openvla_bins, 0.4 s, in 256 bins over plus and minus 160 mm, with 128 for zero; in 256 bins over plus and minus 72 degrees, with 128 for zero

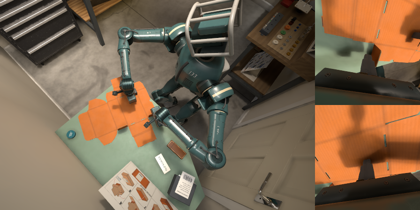R -178 -30 1026, -6 40 92, -42 -84 34, 0. L -15 80 953, -19 15 97, -38 -92 7, 0. Base. Camera 981, 8 -34 -94

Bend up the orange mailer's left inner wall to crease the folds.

128 128 128 128 128 128 1 116 195 107 118 132 126 1 128 128 128
